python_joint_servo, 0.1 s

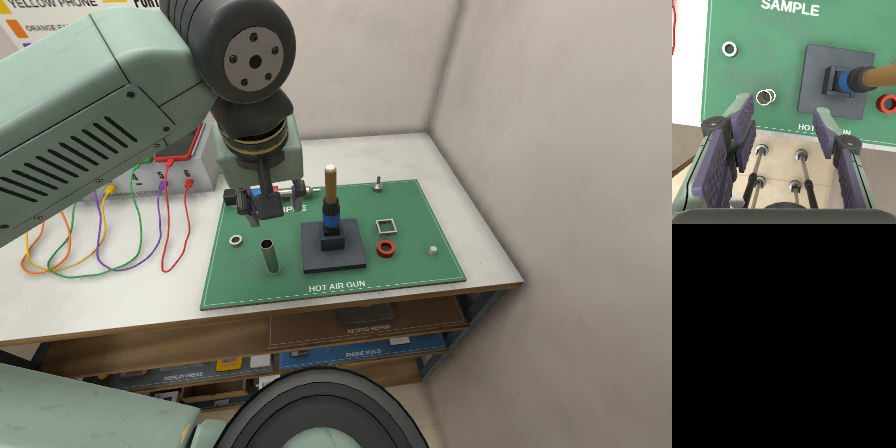R joints -81 107 46 133 64 101 112, 542 44 1013, 31 4 -95, 13 -99 0, 53. Torso joints 571. Camera 234 -10 1299, 67 -8 -74, -12 -99 0
arm.servo_j([-1.414, 1.861, 0.801, 2.314, 1.109, 1.767, 1.947])
arm.gripper.move(0.053)
torso.move(0.571)

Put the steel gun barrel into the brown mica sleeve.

arm.servo_j([-1.517, 1.831, 0.889, 2.412, 1.169, 1.688, 1.926])
